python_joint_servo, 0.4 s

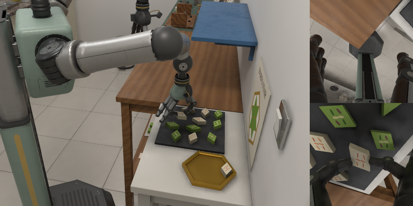R joints 112 36 -121 105 -69 11 -22, 528 -213 55, 2 -2 -100, -100 3 -2, 25, tips 0 -24 129, 23 93 137, 0 19 131, -23 93 137. L joints 141 23 -117 108 -72 42 -100, 473 109 272, 0 0 -100, 0 -100 0, 126, tips 0 76 145, 23 -74 147, 0 -74 147, -23 -74 147. Torso joints 688. Base. Camera 34 -1141 741, 32 79 -52, 93 -37 2
right.servo_j([1.951, 0.637, -2.104, 1.829, -1.213, 0.194, -0.386])
right.gripper.move(0.025)
right.move_thumb(0.000, -0.024, 0.129)
right.move_index(0.023, 0.093, 0.137)
right.move_middle(0.000, 0.019, 0.131)
right.move_ring(-0.023, 0.093, 0.137)
left.servo_j([2.456, 0.407, -2.044, 1.883, -1.251, 0.735, -1.742])
left.gripper.move(0.126)
left.move_thumb(0.000, 0.076, 0.145)
left.move_index(0.023, -0.074, 0.147)
left.move_middle(0.000, -0.074, 0.147)
left.move_ring(-0.023, -0.074, 0.147)
torso.move(0.688)
base.move(0.000, 0.000, 0.000)

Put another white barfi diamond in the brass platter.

right.servo_j([2.021, 0.821, -2.200, 1.759, -1.231, 0.220, -0.628])
right.gripper.move(0.011)
right.move_thumb(0.000, -0.021, 0.127)
right.move_index(0.023, 0.095, 0.136)
right.move_middle(0.000, 0.016, 0.129)
right.move_ring(-0.023, 0.088, 0.140)
left.servo_j([2.456, 0.407, -2.045, 1.882, -1.251, 0.735, -1.743])
